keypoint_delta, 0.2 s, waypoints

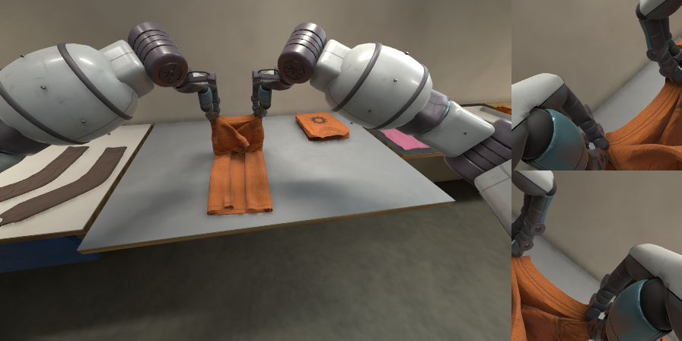R 17 250 577, -10 97 20, -33 -22 92, 0, tips 22 55 150, 31 69 154, 6 66 152. L -149 251 561, 2 98 22, -14 22 -97, 0, tips 23 -53 151, 31 -70 155, 6 -65 153. Base. Head -8 42. Camera 1227, 0 67 74, 100 0 0

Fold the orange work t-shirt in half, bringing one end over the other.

R503488478500500499500500499t502516493i498483493m501497498 L503489474498498507498497507t502480492i498517493m500504498 B500500500 E500500
